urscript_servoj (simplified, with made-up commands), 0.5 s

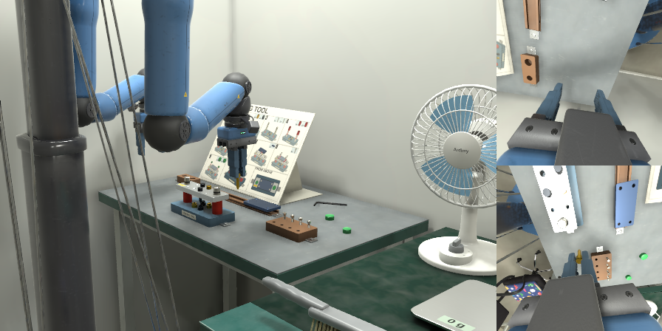R joints -23 -13 121 -1 -108 -67, 327 -112 149, 0 -1 -100, 100 0 0, 12. L joints 24 -14 120 0 -106 -114, 324 321 142, 0 0 -100, -100 0 0, 63. Torso joints 808. Base. Camera -602 -1268 511, 62 75 -23, 77 -64 0
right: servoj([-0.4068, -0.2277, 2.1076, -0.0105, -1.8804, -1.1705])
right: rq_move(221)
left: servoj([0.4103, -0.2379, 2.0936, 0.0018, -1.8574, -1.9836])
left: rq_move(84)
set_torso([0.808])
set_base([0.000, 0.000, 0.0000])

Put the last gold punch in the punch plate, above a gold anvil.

right: servoj([-0.7975, -0.0913, 2.0635, 0.0001, -1.9732, -0.7764])
right: rq_move(254)
left: servoj([0.4114, -0.2382, 2.0939, 0.0026, -1.8572, -1.9845])
set_base([0.000, 0.000, 0.0001])
